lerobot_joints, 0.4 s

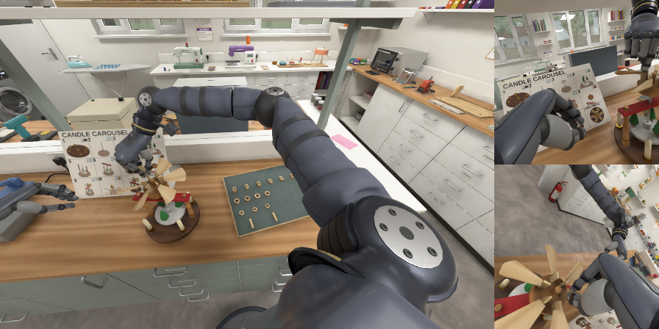R joints 98 28 -95 74 125 -64 -61, 592 -53 266, 11 2 -99, -13 99 0, 0, tips 16 37 124, 17 50 125, 7 45 63, -10 43 56, -22 42 51. L joints 65 33 -54 52 123 -61 -42, 685 153 212, -9 -62 -78, -69 60 -40, 5, tips 15 -37 125, 21 -57 126, 4 -57 126, -12 -57 122, -28 -60 109. Torso joints 780. Base. Head -41 43. Camera 112 -55 637, 55 -48 -68, -66 -75 0
{"right_j1.pos": 97.6, "right_j2.pos": 28.5, "right_j3.pos": -95.4, "right_j4.pos": 74.2, "right_j5.pos": 125.0, "right_j6.pos": -63.9, "right_j7.pos": -61.0, "right_grip.pos": 0, "right_thumb_x.pos": 15.7, "right_thumb_y.pos": 36.6, "right_thumb_z.pos": 124.0, "right_index_x.pos": 17.0, "right_index_y.pos": 50.4, "right_index_z.pos": 125.2, "right_middle_x.pos": 6.6, "right_middle_y.pos": 45.3, "right_middle_z.pos": 62.6, "right_ring_x.pos": -9.9, "right_ring_y.pos": 43.0, "right_ring_z.pos": 55.8, "right_little_x.pos": -21.9, "right_little_y.pos": 42.2, "right_little_z.pos": 50.6, "left_j1.pos": 64.6, "left_j2.pos": 32.5, "left_j3.pos": -53.6, "left_j4.pos": 51.7, "left_j5.pos": 122.5, "left_j6.pos": -61.0, "left_j7.pos": -41.7, "left_grip.pos": 5, "left_thumb_x.pos": 15.0, "left_thumb_y.pos": -37.0, "left_thumb_z.pos": 124.5, "left_index_x.pos": 21.0, "left_index_y.pos": -56.7, "left_index_z.pos": 125.5, "left_middle_x.pos": 4.1, "left_middle_y.pos": -57.0, "left_middle_z.pos": 125.6, "left_ring_x.pos": -12.5, "left_ring_y.pos": -57.5, "left_ring_z.pos": 121.9, "left_little_x.pos": -27.8, "left_little_y.pos": -59.8, "left_little_z.pos": 109.3, "t1.pos": 780.1, "forward.pos": 0.0, "left.pos": 0.0, "turn_left.pos": 0.0, "pan.pos": -41.4, "tilt.pos": 43.0}

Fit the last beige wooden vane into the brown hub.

{"right_j1.pos": 94.9, "right_j2.pos": 25.5, "right_j3.pos": -92.3, "right_j4.pos": 63.9, "right_j5.pos": 131.2, "right_j6.pos": -71.4, "right_j7.pos": -63.8, "right_grip.pos": 0, "right_thumb_x.pos": 18.0, "right_thumb_y.pos": 47.2, "right_thumb_z.pos": 120.5, "right_index_x.pos": 17.8, "right_index_y.pos": 45.2, "right_index_z.pos": 123.2, "right_middle_x.pos": 6.6, "right_middle_y.pos": 44.5, "right_middle_z.pos": 63.1, "right_ring_x.pos": -10.0, "right_ring_y.pos": 43.2, "right_ring_z.pos": 55.7, "right_little_x.pos": -21.5, "right_little_y.pos": 42.2, "right_little_z.pos": 50.5, "left_j1.pos": 64.6, "left_j2.pos": 32.6, "left_j3.pos": -53.6, "left_j4.pos": 51.8, "left_j5.pos": 122.5, "left_j6.pos": -61.0, "left_j7.pos": -41.6, "left_grip.pos": 5, "left_thumb_x.pos": 14.7, "left_thumb_y.pos": -36.3, "left_thumb_z.pos": 125.1, "left_index_x.pos": 21.0, "left_index_y.pos": -56.8, "left_index_z.pos": 125.6, "left_middle_x.pos": 4.1, "left_middle_y.pos": -57.1, "left_middle_z.pos": 125.6, "left_ring_x.pos": -12.5, "left_ring_y.pos": -57.4, "left_ring_z.pos": 121.9, "left_little_x.pos": -27.8, "left_little_y.pos": -59.0, "left_little_z.pos": 109.3, "t1.pos": 780.2, "forward.pos": 0.0, "left.pos": 0.0, "turn_left.pos": 0.0, "pan.pos": -41.3, "tilt.pos": 43.0}
